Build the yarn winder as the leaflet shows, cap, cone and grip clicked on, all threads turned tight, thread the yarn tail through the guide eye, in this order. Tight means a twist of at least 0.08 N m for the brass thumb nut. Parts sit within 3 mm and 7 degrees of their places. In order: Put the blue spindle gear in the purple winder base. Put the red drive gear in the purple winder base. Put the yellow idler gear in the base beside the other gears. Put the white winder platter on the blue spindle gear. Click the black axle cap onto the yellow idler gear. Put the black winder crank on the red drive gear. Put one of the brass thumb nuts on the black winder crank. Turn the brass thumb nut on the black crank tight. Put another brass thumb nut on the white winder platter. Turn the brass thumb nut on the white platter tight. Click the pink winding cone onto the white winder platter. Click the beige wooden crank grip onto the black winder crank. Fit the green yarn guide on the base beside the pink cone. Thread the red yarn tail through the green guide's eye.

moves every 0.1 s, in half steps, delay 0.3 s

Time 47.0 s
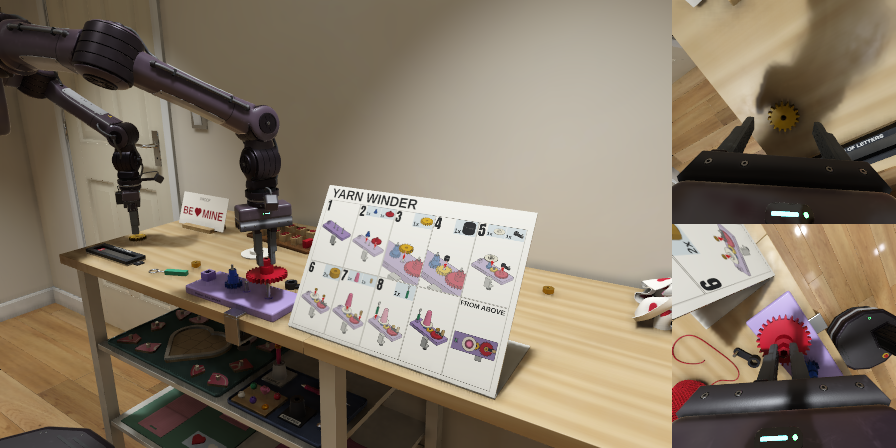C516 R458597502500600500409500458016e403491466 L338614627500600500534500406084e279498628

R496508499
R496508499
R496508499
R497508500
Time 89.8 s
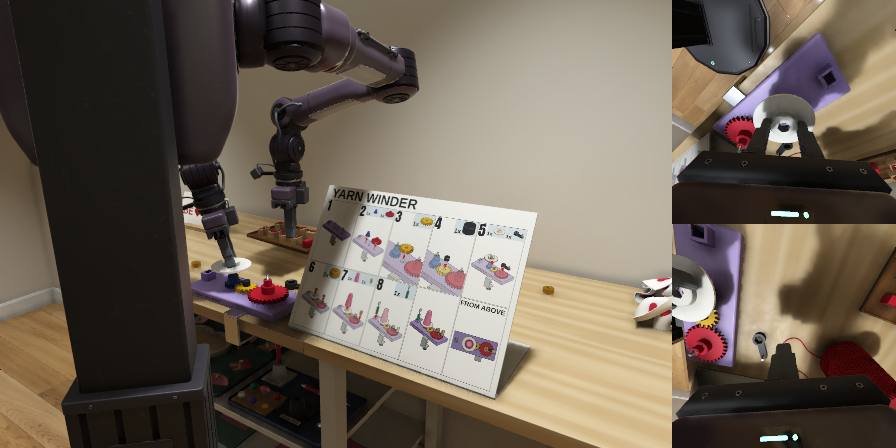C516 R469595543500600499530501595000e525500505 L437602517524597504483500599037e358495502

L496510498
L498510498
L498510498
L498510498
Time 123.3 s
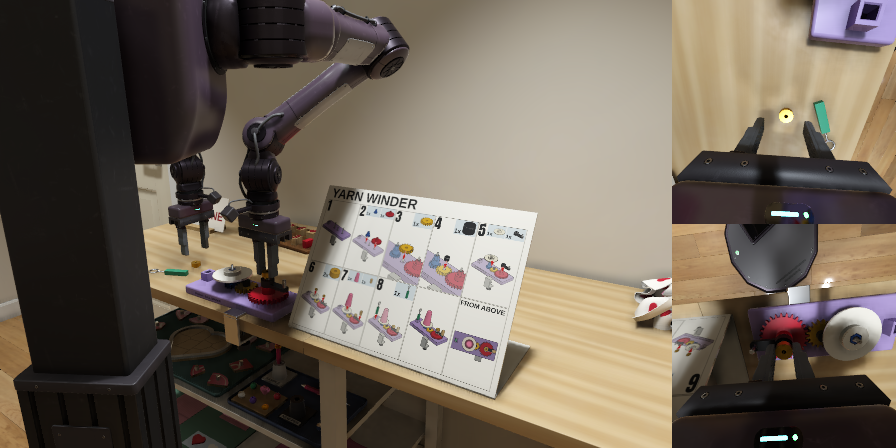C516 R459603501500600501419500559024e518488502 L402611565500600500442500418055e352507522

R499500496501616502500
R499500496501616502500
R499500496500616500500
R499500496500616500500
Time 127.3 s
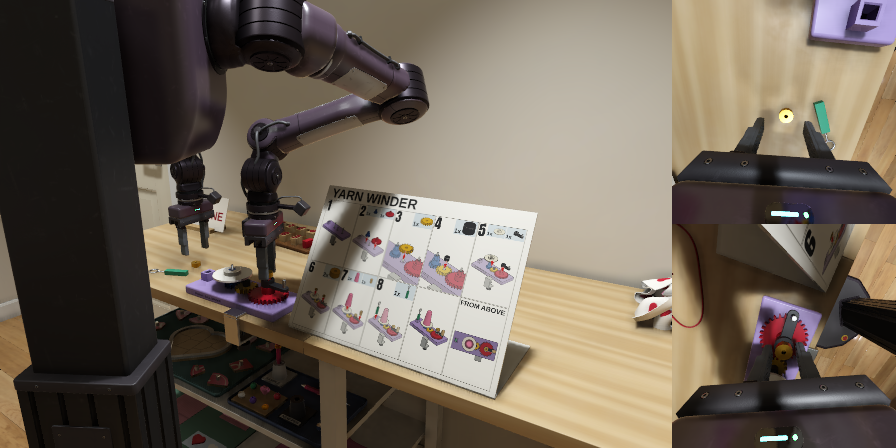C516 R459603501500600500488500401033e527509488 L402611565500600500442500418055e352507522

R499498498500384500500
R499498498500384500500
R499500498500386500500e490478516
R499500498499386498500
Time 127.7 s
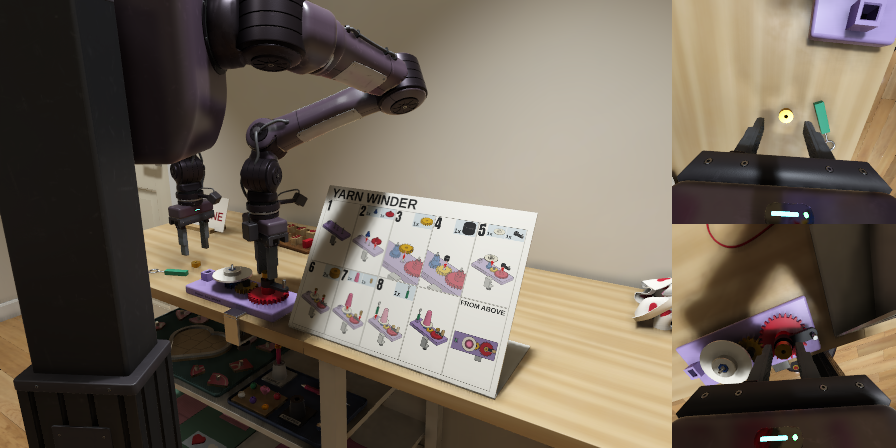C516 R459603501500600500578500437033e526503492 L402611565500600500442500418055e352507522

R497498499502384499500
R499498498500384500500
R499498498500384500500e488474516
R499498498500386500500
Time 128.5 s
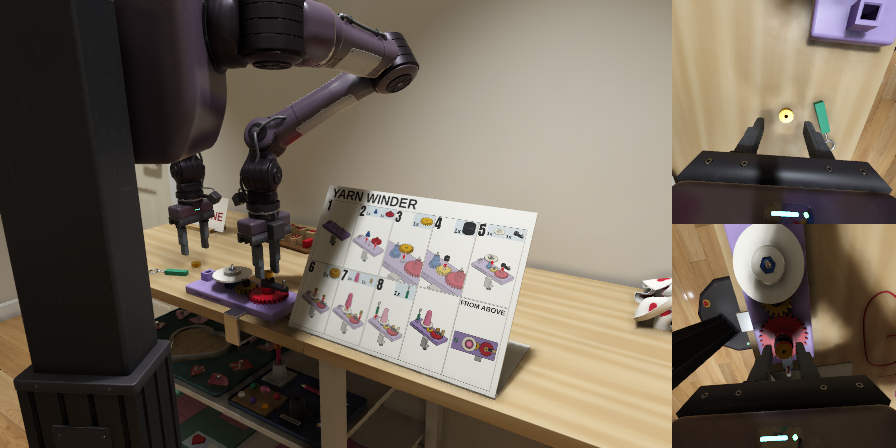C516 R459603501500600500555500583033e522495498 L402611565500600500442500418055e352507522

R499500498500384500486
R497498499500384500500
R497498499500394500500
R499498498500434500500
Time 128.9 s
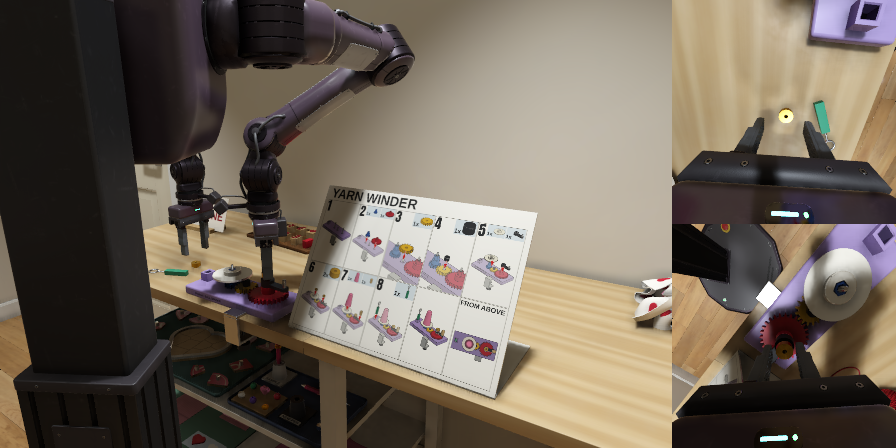C516 R459603501500600500469500595033e521491500 L402611565500600500442500418055e352507522

hold
hold
hold
R499498498502500499494
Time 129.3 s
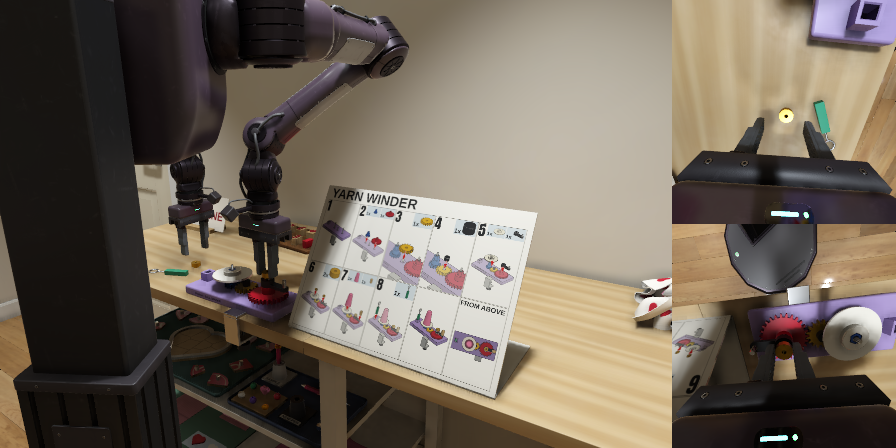C516 R459603501500600500419500559025e518488502 L402611565500600500442500418055e352507522

hold
hold
R499498498500550500500
R499498498500600500500
R499498498500614500500
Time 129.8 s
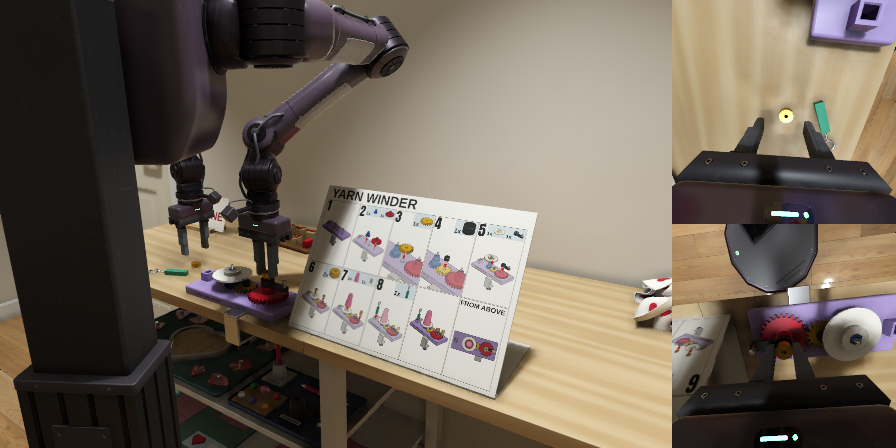C516 R459603501500600500419500559024e518488502 L402611565500600500442500418055e352507522

R499498498500614500500
R499498498500616500500e515520487
R499498498500616500500
R501500496500616500500
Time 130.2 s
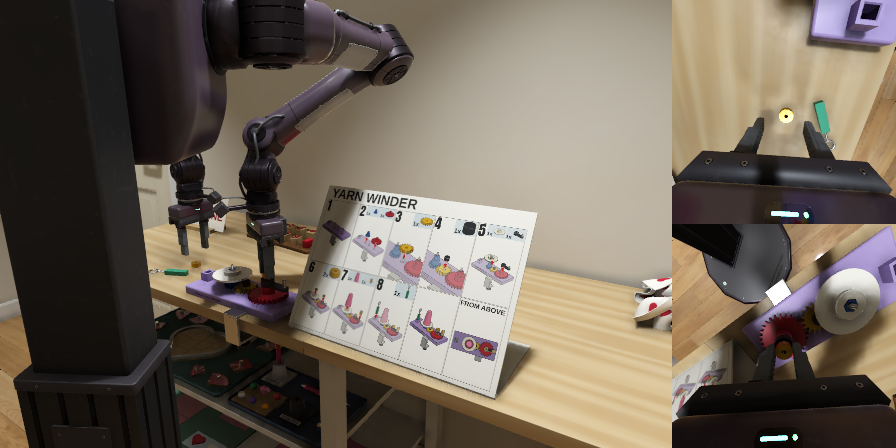C516 R459603501500600500466500594024e520492500 L402611565500600500442500418055e352507522

R501500496500614500500
R501500496500614500500e507516489
R499500496500616500500
R499500496500616500500
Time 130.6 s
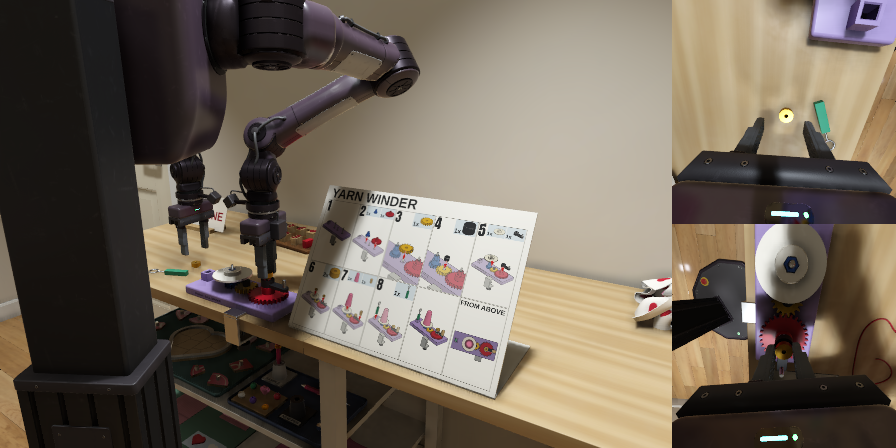C516 R459603501500600500562500579024e524499496 L402611565500600500442500418055e352507522

R499500496500614500500
R499500496500616500500
R499500496500616500500e505516490
R499500496500616500500
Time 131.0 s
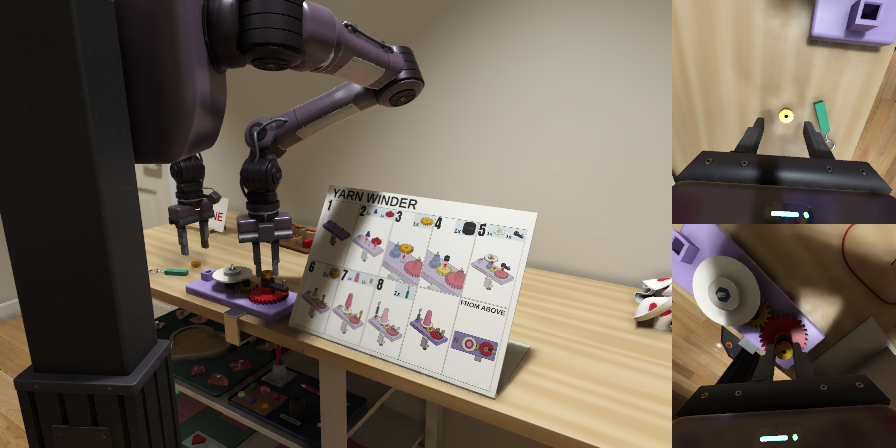C516 R459603501500600500599500513024e525502493 L402611565500600500442500418055e352507522

R499500496500616500500
R499500496500616500500
R499500496500616500500e503514491
R499500496501614502500
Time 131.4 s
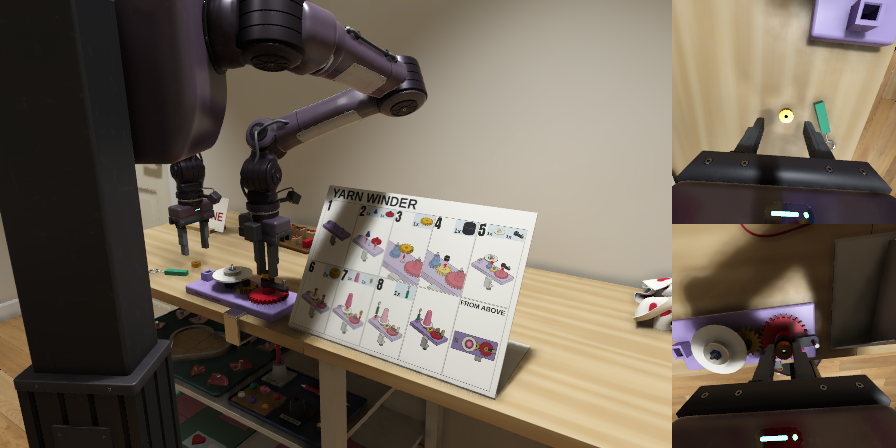C516 R459603501500600500564500423024e527507490 L402611565500600500442500418055e352507522

R499500496500614500500
R499500496500616500500
R499500496500616500500e500510494
R499500498500616500500e498494507
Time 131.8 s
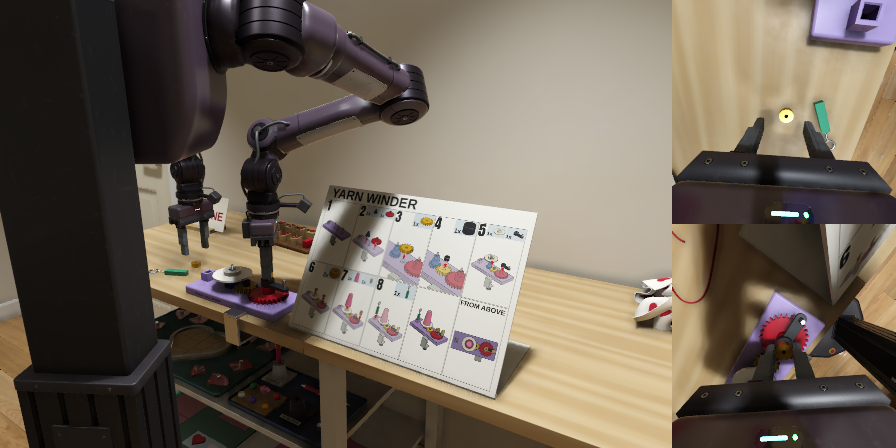C516 R459603501500600500481500402024e527511487 L402611565500600500442500418055e352507522

R499500498500616500510
R499500498500616500508e499508496
R499500498500608500500
R499500498500566500500
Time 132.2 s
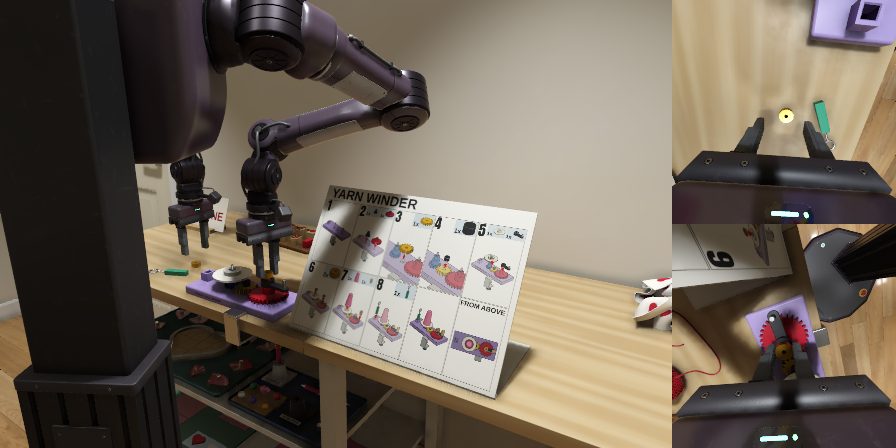C516 R459603501500600500417500444024e527511486 L402611565500600500442500418055e352507522

R499500498500522500500
hold
hold
hold
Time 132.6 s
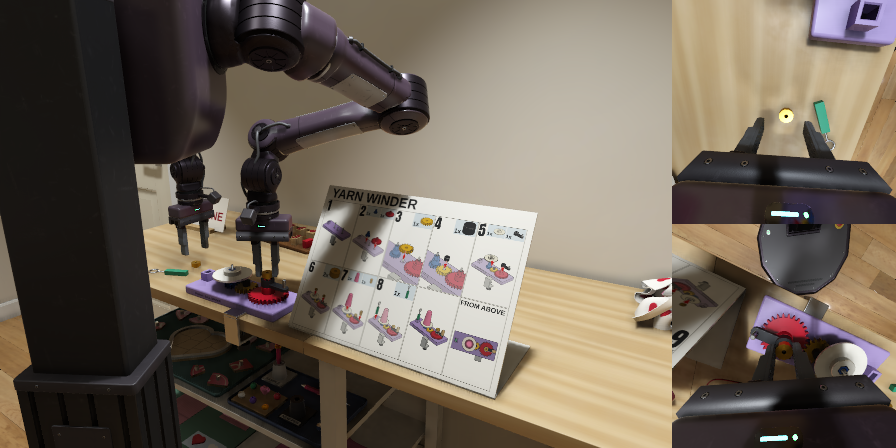C516 R459603501500600500401500513031e528514485 L402611565500600500442500418055e352507522

hold
R499498498500450500500
R499498498500400500500
R499498498500386500500e499482515
R499498498500386500500
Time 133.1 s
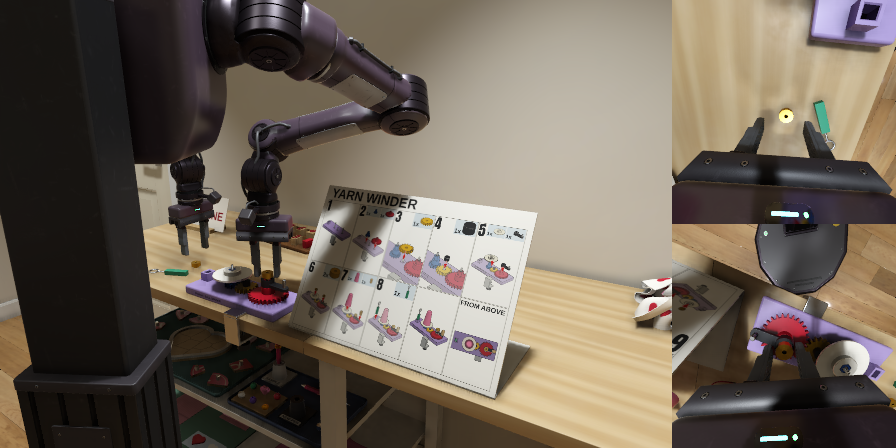C516 R459603501500600500400500509032e528514485 L402611565500600500442500418055e352507522

R497498499502384499500
R499500496500384500500e496482514
R499500498500384500500
R500498500502384499500
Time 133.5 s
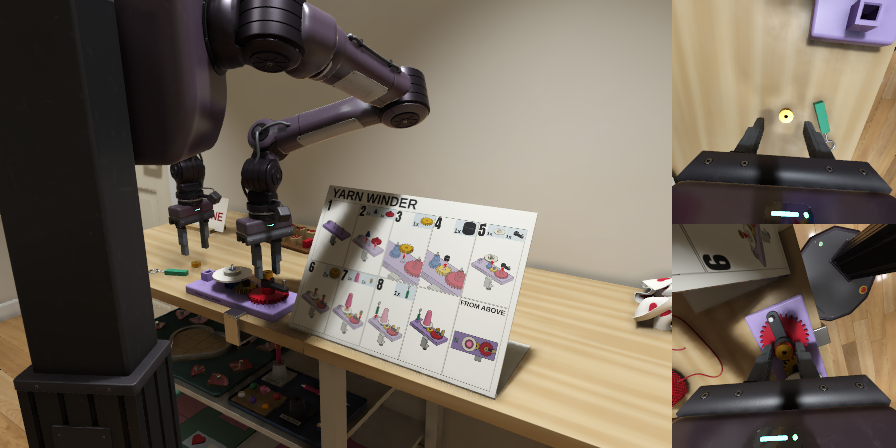C516 R459603501500600500429500429032e527511487 L402611565500600500442500418055e352507522

R499498498500384500500e492482515
R499498496499386498500
R497498499500384500500
R497498499500384500500e494480514
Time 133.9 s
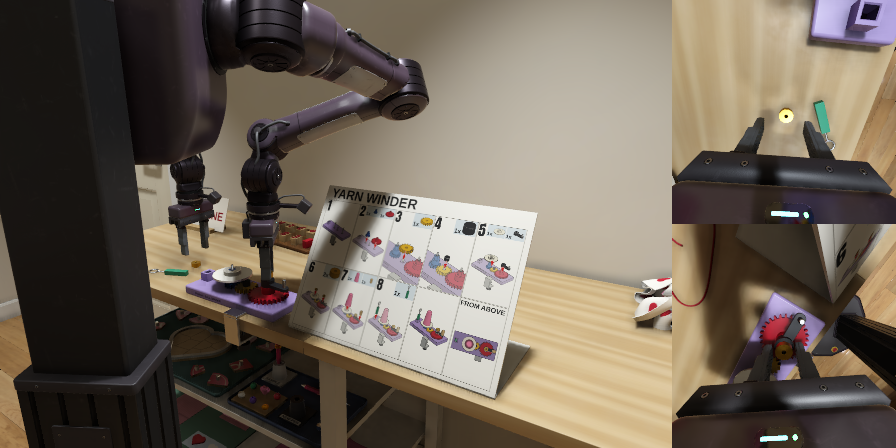C516 R459603501500600500511500401032e527507490 L402611565500600500442500418055e352507522

R499498498500386500500
R499500498500386500500
R499500498500384500500e488478516
R499498498502384499500
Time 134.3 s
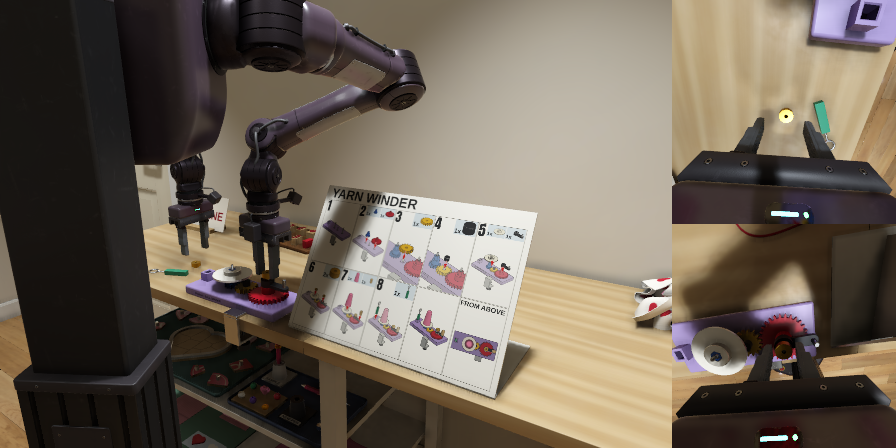C516 R459603501500600500584500446032e525503493 L402611565500600500442500418055e352507522

R499498498500384500500
R499498496500384500500e490474516
R499498498500386500500
R499500498500386500500
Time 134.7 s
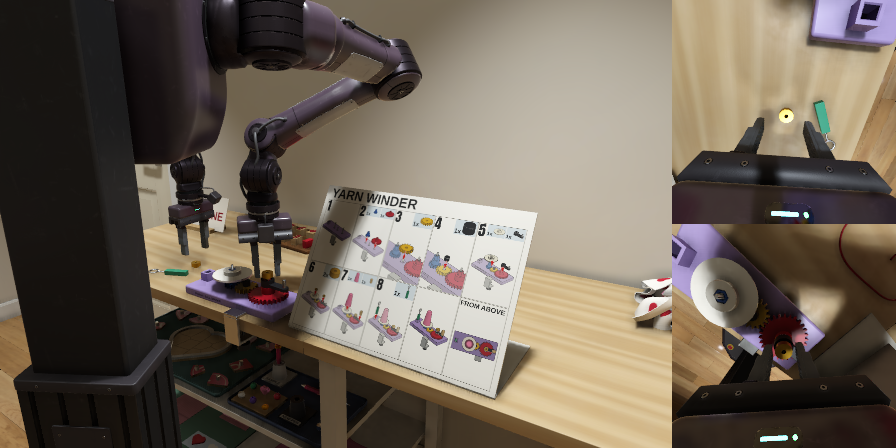C516 R459603501500600500595500532032e524498496 L402611565500600500442500418055e352507522

R499500498500384500500
R499498498500384500500e494490506
R499498498500384500500
R499498498500386500487e502500499
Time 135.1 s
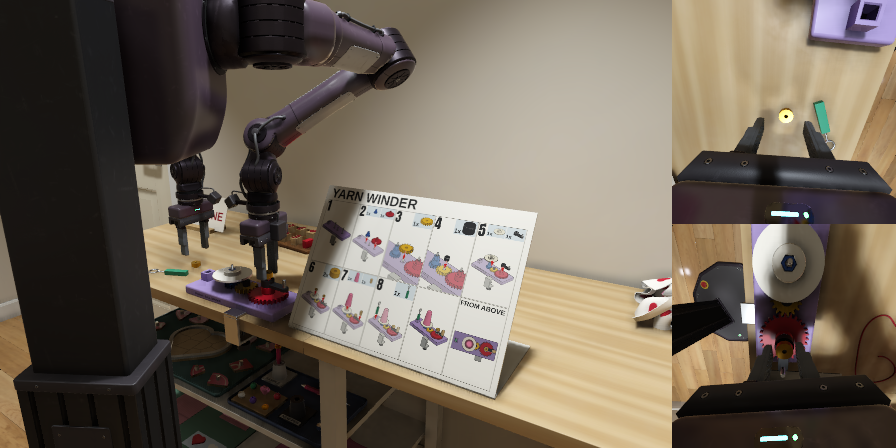C516 R459603501500600500535500594032e521493499 L402611565500600500442500418055e352507522

R497498499500386500500
R499500498500392500500
R500498500502432499500
hold
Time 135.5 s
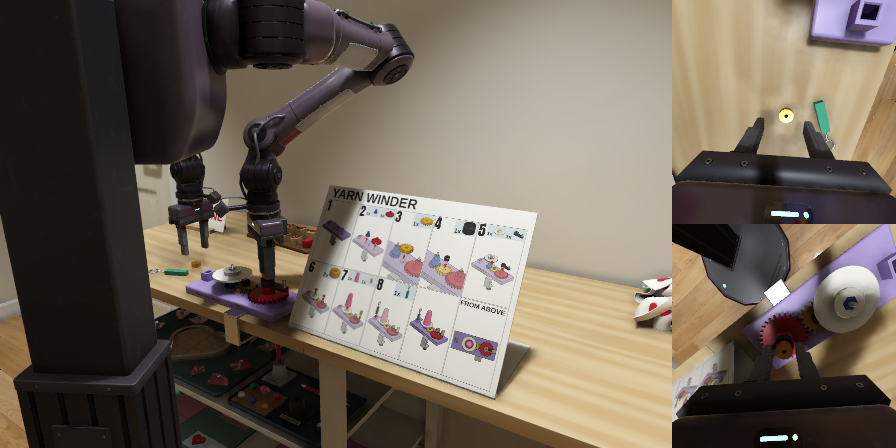C516 R459603501500600500440500580032e520491501 L402611565500600500442500418055e352507522

R499500496
R499500496500500500500
R499500496500500500494
hold
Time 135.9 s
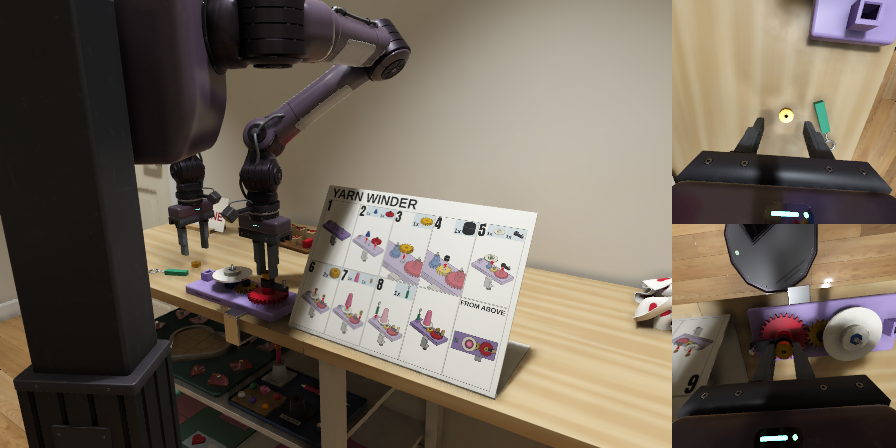C516 R459603501500600501419500559024e519489502 L402611565500600500442500418055e352507522

hold
R499500496500550500500
R499500496500600500500
R499500496498614501500
R499500496501616502500
R499500496500616500500
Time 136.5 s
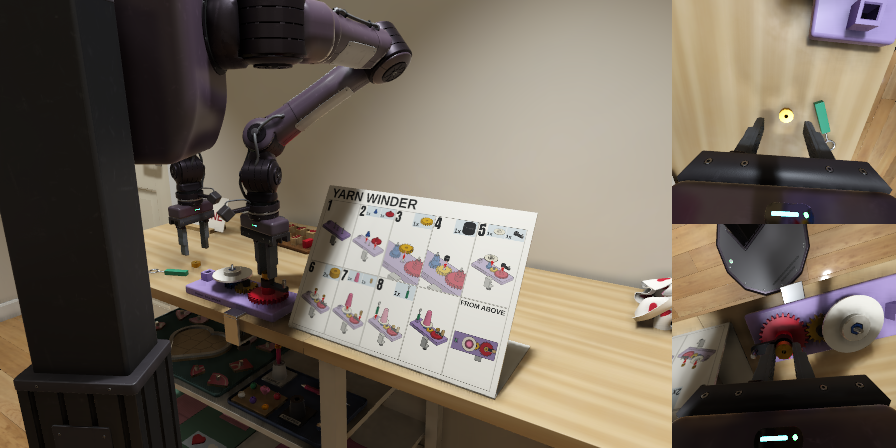C516 R459603501500600501446500584024e520492500 L402611565500600500442500418055e352507522

R499500496500616500500
R499500496500618500500e510522486
R499500496501618502500
R499500496501616502500
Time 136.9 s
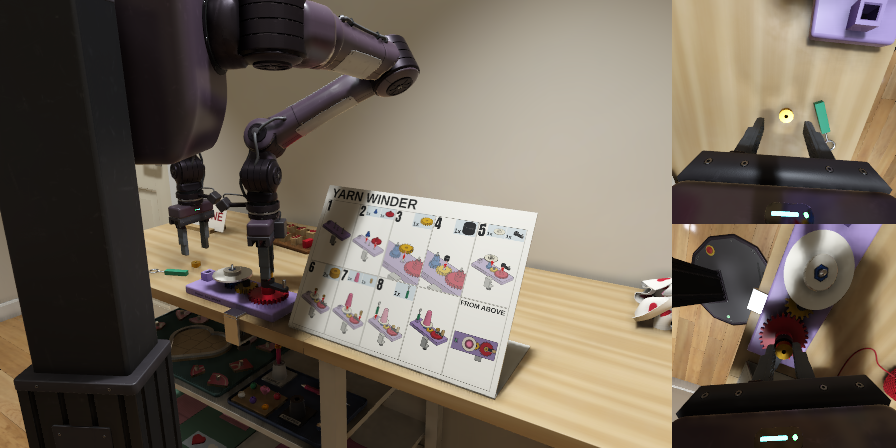C516 R459603501500600500520500598024e523496497 L402611565500600500442500418055e352507522

R499500498500616500500e507518489
R499500498498616501500
R499500498500616500500
R499500498500616500500
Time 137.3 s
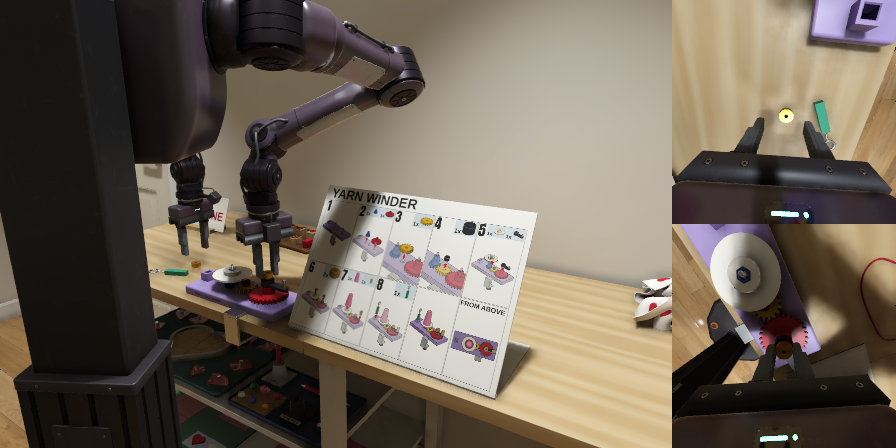C516 R459603501500600501589500545024e525501494 L402611565500600500442500418055e352507522

R499500498501616502500e503516489
R499500498500616500500
R499500498500616500500
R499500498500616500500
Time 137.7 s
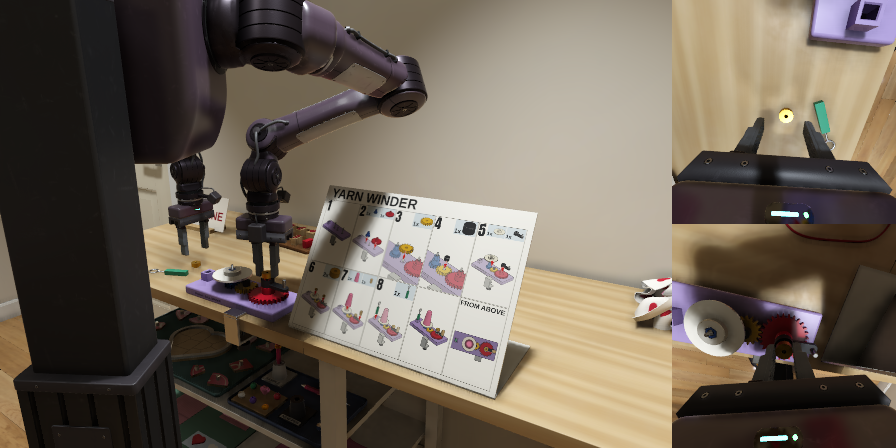C516 R459603501500600500586500449024e527506490 L402611565500600500442500418055e352507522

R499500498500616500500e501514491
R499500498500614500500
R499500498500614500500
R499500496500616500500
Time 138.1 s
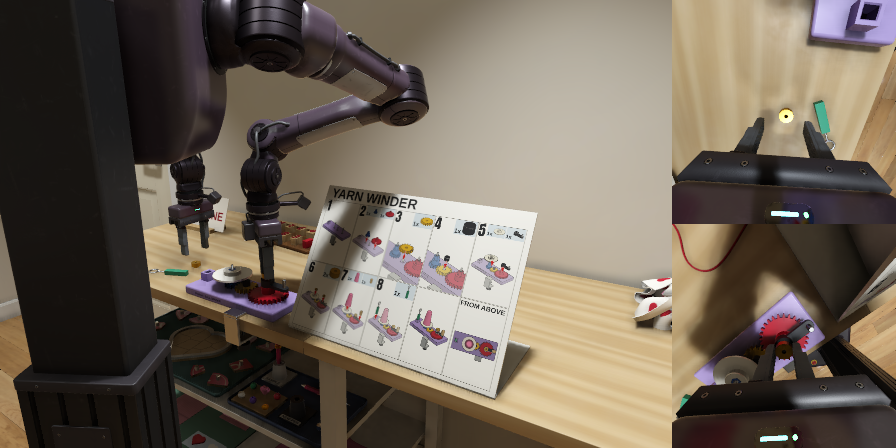C516 R459603501500600500525500403024e527510488 L402611565500600500442500418055e352507522

R499500496500616500500e501498502
R499500496500616500500e500492506
R499500496500616500510
R499500496500616500508
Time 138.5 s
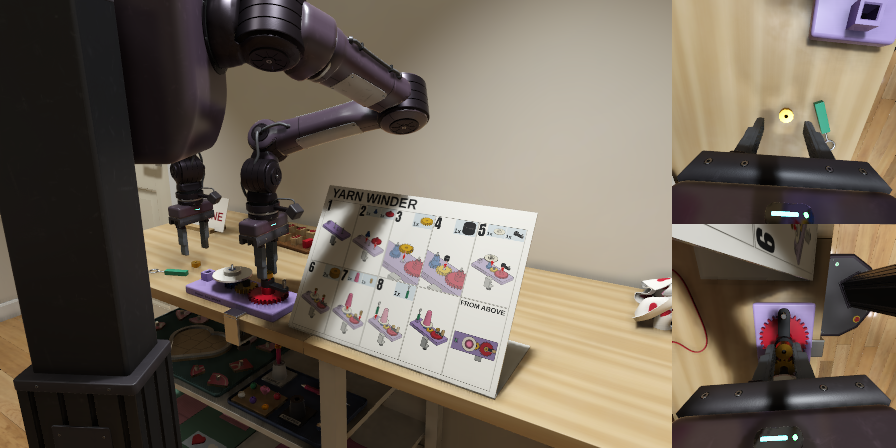C516 R459603501500600500440500420024e527513485 L402611565500600500442500418055e352507522

R499500496500606500500e500512494
R499500496500566500500
hold
R500498500
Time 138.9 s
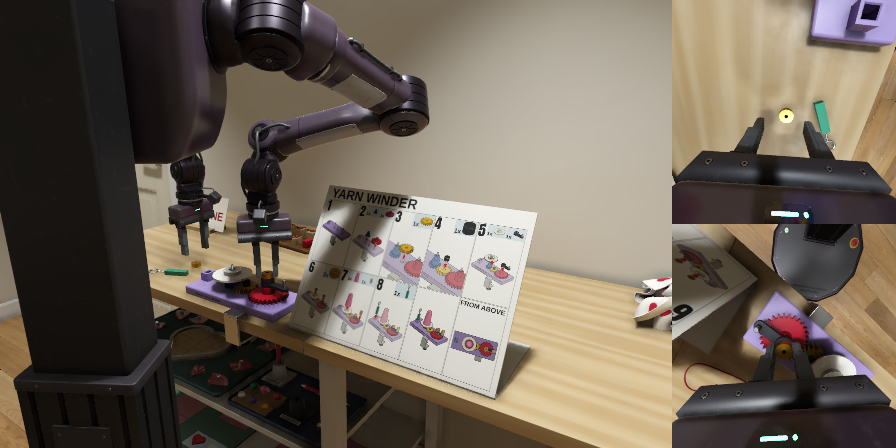C516 R459603501500600500400500495025e527514485 L402611565500600500442500418055e352507522

hold
hold
hold
R497498499500452500500
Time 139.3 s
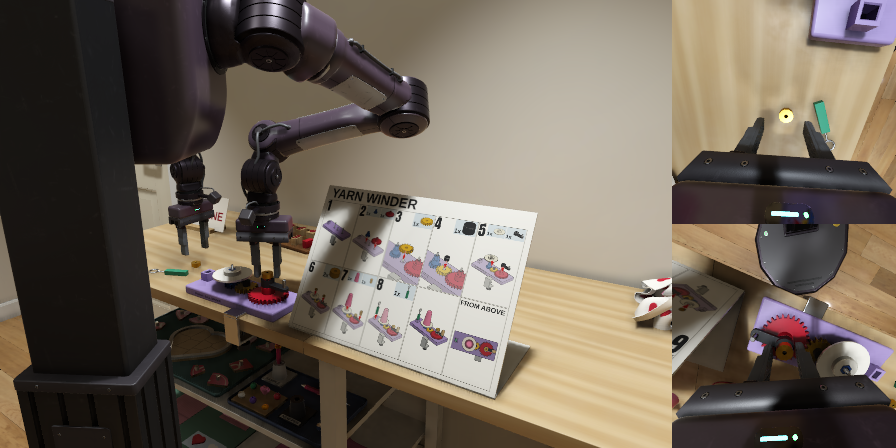C516 R459603501500600500401500514032e527515484 L402611565500600500442500418055e352507522

R497498499500402500500
R499500498500386500500e498482513
R499500496500384500500
R499498498500384500500
R499498498500384500500
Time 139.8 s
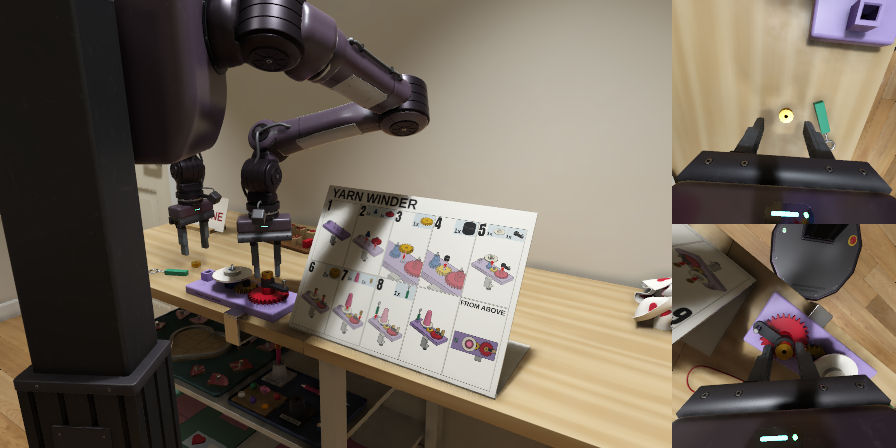C516 R459603501500600500406500467032e527513486 L402611565500600500442500418055e352507522

R499500498500384500500e497482516
R497498499502386499500
R499498498502386499500
R499498498500384500500e494480514
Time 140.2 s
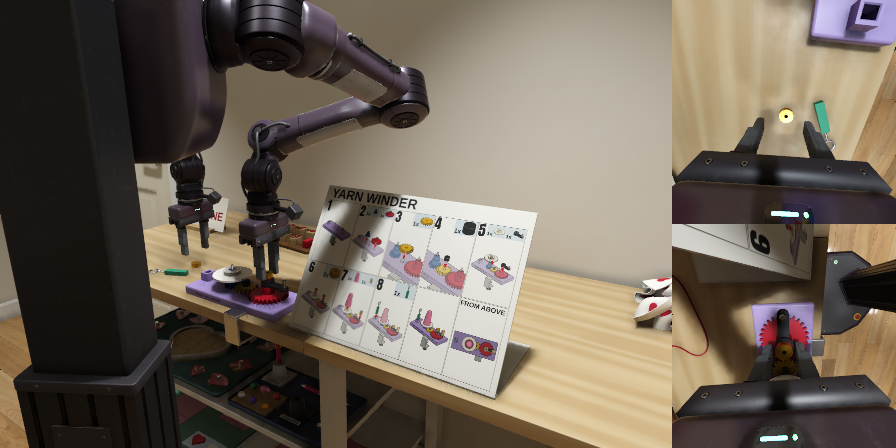C516 R459603501500600500457500410032e527510487 L402611565500600500442500418055e352507522

R499498498500384500500
R497498499500386500500
R499500496499386498500
R499500498500384500500e491476518
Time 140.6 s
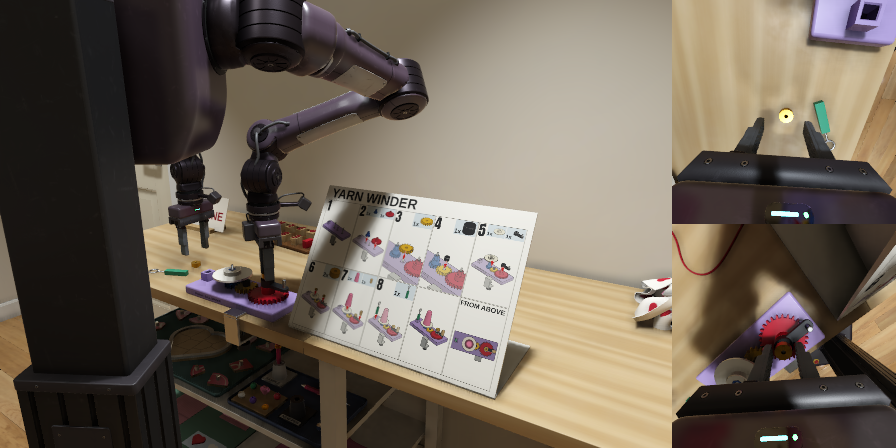C516 R459603501500600500553500415032e526505491 L402611565500600500442500418055e352507522

R499498498500384500500
R499498498500386500500
R499498498500386500500
R499498498500384500500
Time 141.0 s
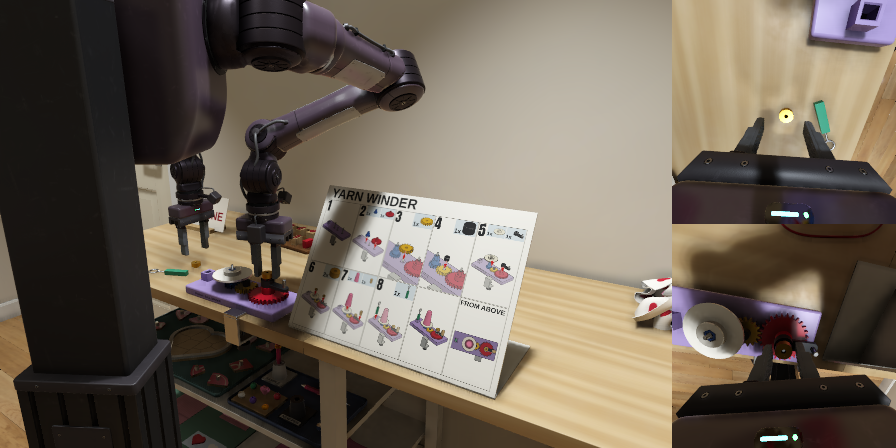C516 R459603501500600500597500476032e525502494 L402611565500600500442500418055e352507522

R499500498500384500500e487476517
R497500499500386500500
R499498498500384500500
R499498498500384500500
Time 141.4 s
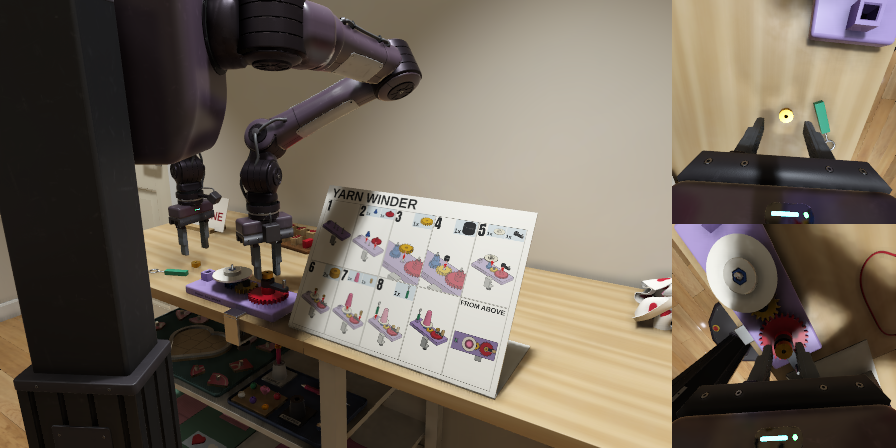C516 R459603501500600500573500569032e523496498 L402611565500600500442500418055e352507522

R499498498500386500500e494490506
R499498498500386500483
R499500498500384500500
R497500499500392500500
